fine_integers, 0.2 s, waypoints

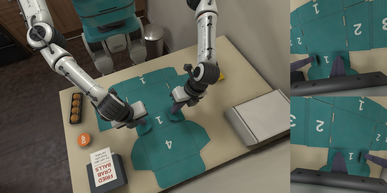R 610 -16 827, -1 30 -95, 0 95 30, 0. L 609 132 827, 0 -31 -95, 0 95 -31, 0. Camera 806 -36 1471, -43 10 -90, 33 94 -5
60951,-1604,82697,33,-30979,-4823,0,60887,13221,82735,33,-31024,4927,0

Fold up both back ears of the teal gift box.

60917,-1415,81895,51,-31020,-4905,0,60916,13019,81935,33,-31024,4927,17
